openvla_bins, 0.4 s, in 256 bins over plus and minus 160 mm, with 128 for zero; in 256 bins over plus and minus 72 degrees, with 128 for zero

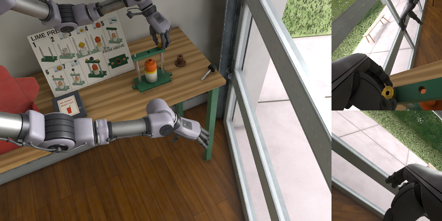R 93 110 1069, 7 64 77, 100 -7 -3, 96, tips 15 -12 123, 26 105 124, 5 106 125, -16 106 122, -40 102 103. L -24 -295 1238, 8 63 77, -73 -49 47, 20, tips 15 -29 124, 22 -64 126, 5 -64 125, -12 -43 56, -28 -39 51. Base. Camera 961, -7 -64 -77

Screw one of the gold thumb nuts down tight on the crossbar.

128 128 128 128 128 128 255 128 128 128 128 128 128 128 128 128 128 128 128 128 128 128 129 128 129 133 174 184 14 128 128 128 128 128 128 128 128 128 128 128 128 128 128 128 128 128 128
